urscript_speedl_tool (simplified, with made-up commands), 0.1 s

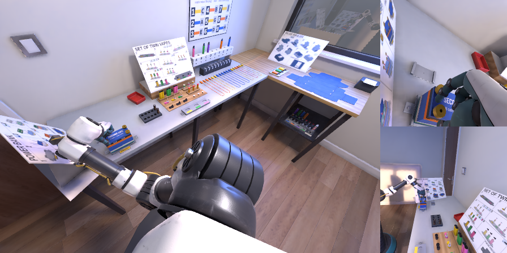R -382 543 389, 1 100 4, -41 -3 91, 12, tips 5 28 125, 25 65 126, 6 44 71, -10 42 63, -21 41 56. Base. Head -69 47. Camera 647, 3 74 67, 100 -3 0

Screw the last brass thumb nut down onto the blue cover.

speedl(in_tool([0.000, 0.000, 0.000, 0.00, 0.00, 0.00]), a=5)
rq_move(255)
set_thumb([0.032, 0.037, -0.009])
set_index([-0.018, -0.034, -0.009])
set_middle([0.000, 0.000, 0.000])
set_ring([0.000, 0.000, 0.000])
set_little([0.000, 0.000, 0.000])
set_base([0.000, 0.000, 0.00])
set_head([0.00, 0.00])
